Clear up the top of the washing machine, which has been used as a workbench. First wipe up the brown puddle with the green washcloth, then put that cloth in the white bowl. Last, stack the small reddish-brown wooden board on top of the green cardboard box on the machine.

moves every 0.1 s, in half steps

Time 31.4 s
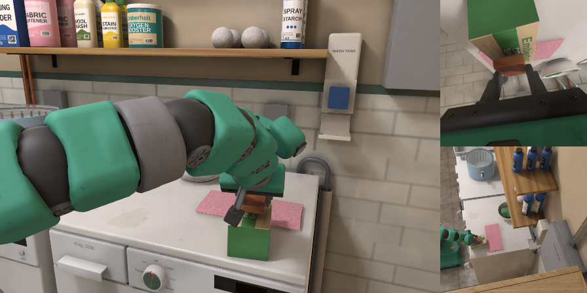C515 R519568402516568571402500521044e461523317

R500504500
R499508499
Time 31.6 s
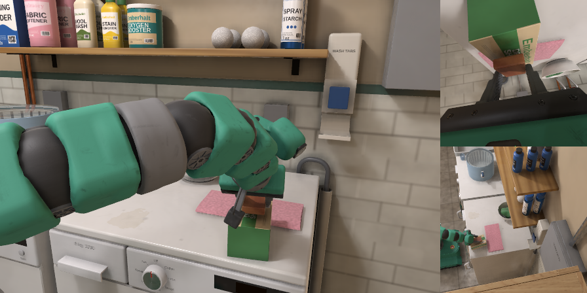C515 R519569402516568571402500521044e461523317

R499510499
R499508499
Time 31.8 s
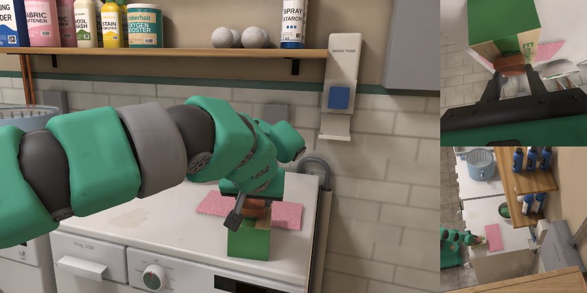C515 R519570402516568571402500521044e461524316

R500506500
R500504500
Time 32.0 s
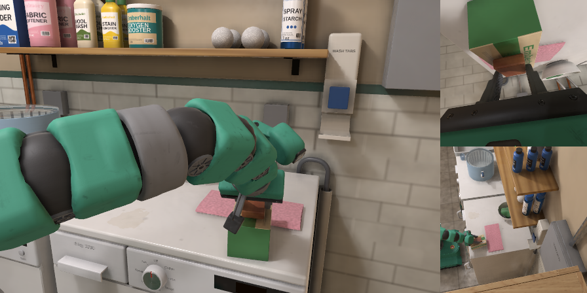C515 R519571402516568571402500521044e461524316

R500506500
R500498500
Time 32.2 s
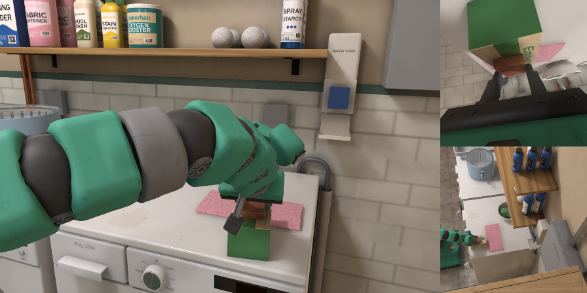C515 R519571402516568572402500521044e462524316

R500496500
hold
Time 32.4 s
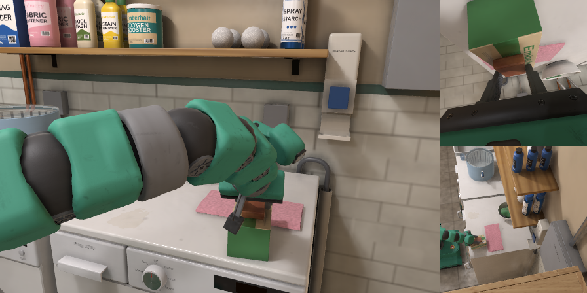C515 R519571402516568571402500521044e462524316

hold
hold
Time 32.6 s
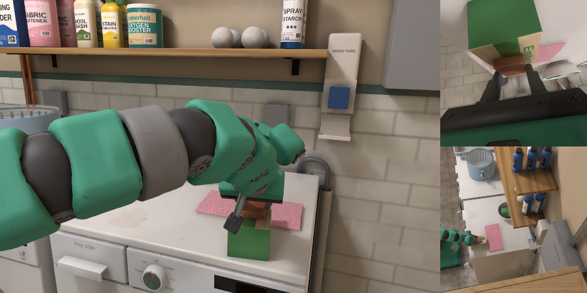C515 R519571402516568571402500521044e462524316

hold
R500498500500500500530
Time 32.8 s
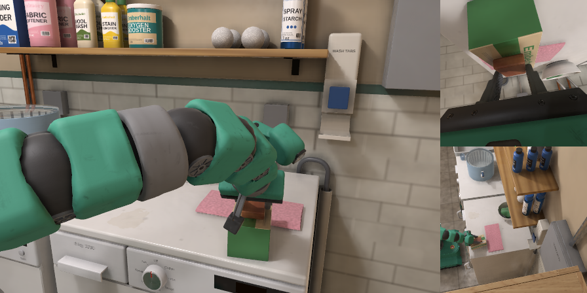C515 R519571402516568571402500521044e462524316

hold
hold
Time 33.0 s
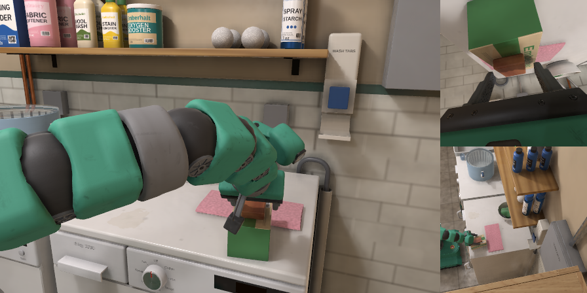C515 R519571402516568571402500521074e462524316

hold
hold
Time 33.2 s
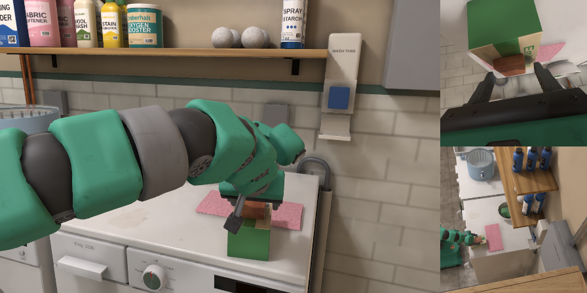C515 R519571402516568571402500521074e462524316

R500488494
R497474489
